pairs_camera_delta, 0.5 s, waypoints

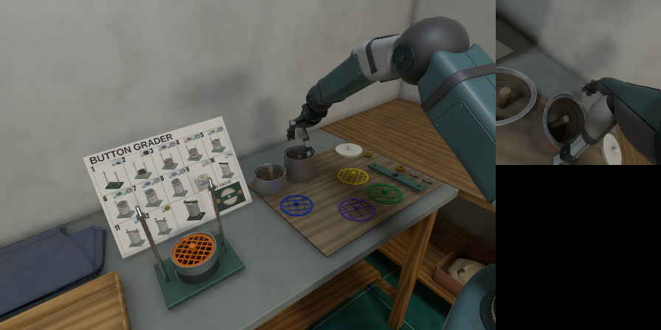R 180 -62 971, 12 85 52, -29 -47 84, 96, tips 15 -25 116, 21 119 116, 4 120 117. Base. Camera 586, -11 -85 -51

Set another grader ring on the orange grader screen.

position x=+3 y=+25 z=+15 rotation rx=+0.0 ry=+0.1 rz=-0.1 thumb thumb_x=+0 thumb_y=+5 thumb_z=+3 index index_x=+0 index_y=-5 index_z=+3 middle middle_x=+0 middle_y=-5 middle_z=+2
